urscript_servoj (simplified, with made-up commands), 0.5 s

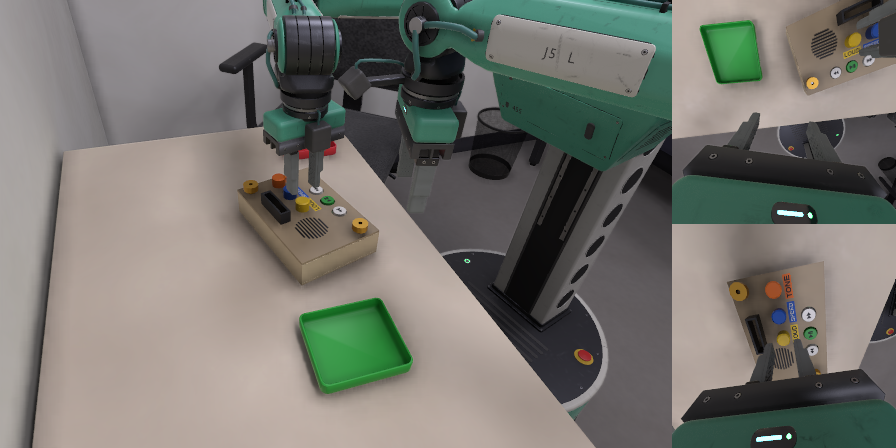R joints 89 32 -87 98 89 -92 -24, 592 -110 100, 1 1 -100, -100 -2 -1, 29. L joints 106 26 -97 105 104 -87 -133, 527 53 171, 0 0 -100, -51 -86 0, 70. Torso joints 497. Base. Camera 902 397 506, -46 -62 -63, -83 56 6
right: servoj([1.5518, 0.5513, -1.5107, 1.7172, 1.5507, -1.6116, -0.4229])
right: rq_move(189)
left: servoj([1.8558, 0.4593, -1.6925, 1.8339, 1.8182, -1.5106, -2.3219])
left: rq_move(93)
set_torso([0.497])
set_base([0.000, 0.000, 0.0000])

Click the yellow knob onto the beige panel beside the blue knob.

right: servoj([1.5698, 0.5612, -1.4951, 1.7516, 1.5736, -1.6346, -0.3973])
right: rq_move(92)
set_base([0.000, 0.000, -0.0003])
